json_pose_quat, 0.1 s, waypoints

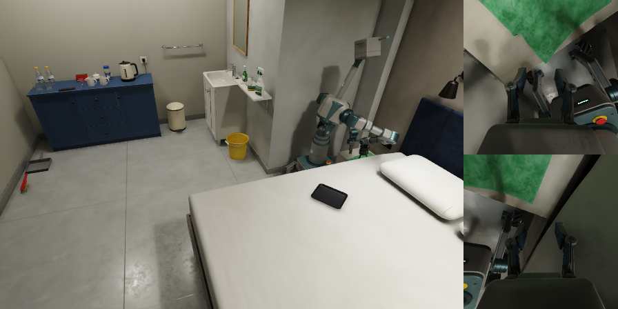R 397 -186 445, 12 -21 -97, 49 -83 24, 53. L 391 11 444, 8 -5 -100, -58 -82 -1, 53. Base. Camera -1383 -1871 1956, 22 80 -57, 97 -26 0
{"right": {"position": [0.397, -0.186, 0.445], "rotation": [0.117, 0.957, 0.262, 0.032], "gripper": 0.053}, "left": {"position": [0.391, 0.011, 0.444], "rotation": [0.012, 0.952, -0.303, 0.048], "gripper": 0.053}, "base": [0.000, 0.000, 0.000]}

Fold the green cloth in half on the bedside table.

{"right": {"position": [0.413, -0.175, 0.398], "rotation": [0.043, 0.953, 0.297, 0.042]}, "left": {"position": [0.385, 0.003, 0.397], "rotation": [0.019, 0.959, -0.272, 0.081]}}
